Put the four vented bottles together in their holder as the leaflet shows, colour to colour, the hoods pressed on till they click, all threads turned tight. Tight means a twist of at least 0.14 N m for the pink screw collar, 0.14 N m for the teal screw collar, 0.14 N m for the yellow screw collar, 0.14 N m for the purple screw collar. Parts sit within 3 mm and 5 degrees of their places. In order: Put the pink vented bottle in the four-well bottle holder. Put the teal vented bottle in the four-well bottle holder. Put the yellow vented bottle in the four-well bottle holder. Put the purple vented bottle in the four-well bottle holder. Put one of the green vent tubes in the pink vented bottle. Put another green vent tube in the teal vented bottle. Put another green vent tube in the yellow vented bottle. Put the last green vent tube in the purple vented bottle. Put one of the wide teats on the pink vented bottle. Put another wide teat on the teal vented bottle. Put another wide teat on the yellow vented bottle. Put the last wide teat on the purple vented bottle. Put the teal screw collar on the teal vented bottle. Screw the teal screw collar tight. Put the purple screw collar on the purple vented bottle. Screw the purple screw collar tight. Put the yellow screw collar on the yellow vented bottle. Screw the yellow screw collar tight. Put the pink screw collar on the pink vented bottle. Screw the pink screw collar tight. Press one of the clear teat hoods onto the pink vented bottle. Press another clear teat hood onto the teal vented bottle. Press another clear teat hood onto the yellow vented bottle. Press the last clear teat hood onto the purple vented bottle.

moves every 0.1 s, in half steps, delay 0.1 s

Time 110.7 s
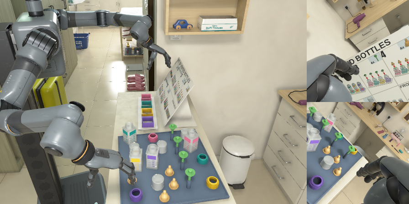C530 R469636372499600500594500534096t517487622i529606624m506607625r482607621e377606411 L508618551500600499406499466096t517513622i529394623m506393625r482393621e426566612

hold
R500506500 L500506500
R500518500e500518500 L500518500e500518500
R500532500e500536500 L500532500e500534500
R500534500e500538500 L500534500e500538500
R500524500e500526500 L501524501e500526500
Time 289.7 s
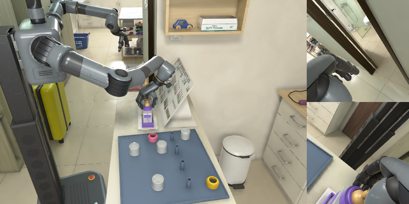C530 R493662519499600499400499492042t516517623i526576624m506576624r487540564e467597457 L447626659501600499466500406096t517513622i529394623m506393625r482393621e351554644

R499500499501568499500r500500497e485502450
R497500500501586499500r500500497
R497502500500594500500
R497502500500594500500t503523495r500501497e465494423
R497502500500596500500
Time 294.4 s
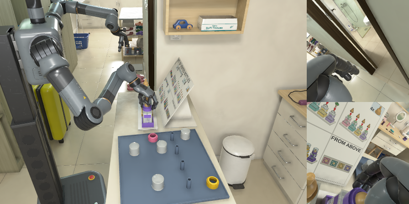C530 R493663520500600499595500469044t516516624i526575624m506579625r486543556e436629445 L447626659501600499466500406096t517513622i529394623m506393625r482393621e351554644

R500482500500502500500t500494500i501506500m500505500r500499502
R500464494500506500500t500490500i501512500m500510500r500499505
R499458465500508500500m500507500r500499505
R498466432500510500500m500503499r500499505e487488454
R497480408500512500500r500499505e473484434
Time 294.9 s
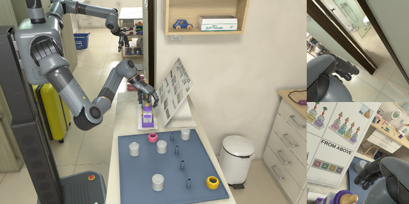C530 R493656515500600499594500465064t516506624i527586624m506588625r487542561e436629444 L447626659501600499466499406096t517513622i529394623m506393625r482393621e351554644

R499494395500514500500t501500500r500499504e459482429
R502502393500514500500r500499503e450478428
R503506394499512501500e448474431
R505508395497512500500e446470438
R505510395499514499500e444468442
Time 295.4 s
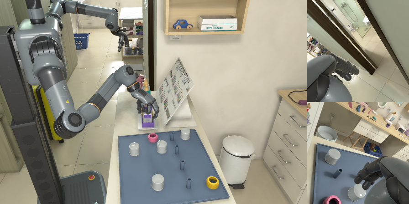C530 R494655486499600499589501454065t517506624i527587624m506588624r487540566e425623424 L447625659501600499466500406096t517513622i529394623m506393625r482393621e351554644

R509510394500514500500e446468450
R509510394500514500500e448470458
R512508394499514499500e451470464
R513510393499514499500e454472469
R513510396499514501500e459476475
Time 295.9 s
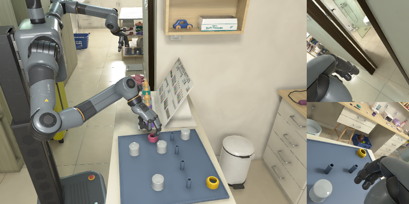C530 R497657457499600500582500442065t517506624i527587624m506588624r487540567e410614411 L447626659501600499466499406096t517513622i529394623m506393625r482393621e351554644

R516508396497514500500e465480481
R517508394499514499500e472482485
R519510396500512500500e478484488
R522510396499512499500e486486491
R523510394499514499500
